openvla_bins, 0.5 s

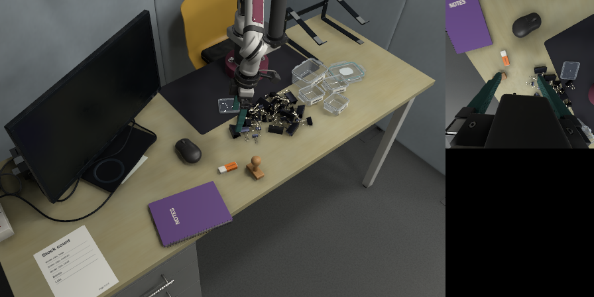R 43 -94 1205, -14 64 75, -7 -77 64, 80. Camera 1037, 0 -64 -77

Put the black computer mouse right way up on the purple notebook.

96 148 142 131 156 192 255
